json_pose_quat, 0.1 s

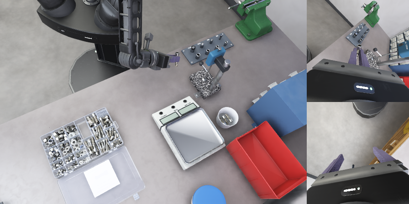R 559 -325 180, 0 0 -100, 0 100 0, 110. L 230 503 99, -61 55 -57, 38 83 40, 11. Camera 837 533 925, -41 -7 -91, -28 96 5
{"right": {"position": [0.559, -0.325, 0.180], "rotation": [0.001, 0.000, -1.000, 0.000], "gripper": 0.110}, "left": {"position": [0.230, 0.503, 0.099], "rotation": [0.376, -0.101, -0.880, -0.272], "gripper": 0.011}}

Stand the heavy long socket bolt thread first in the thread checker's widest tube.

{"right": {"position": [0.559, -0.326, 0.180]}, "left": {"position": [0.191, 0.533, 0.096], "rotation": [0.434, -0.145, -0.843, -0.283], "gripper": 0.007}}
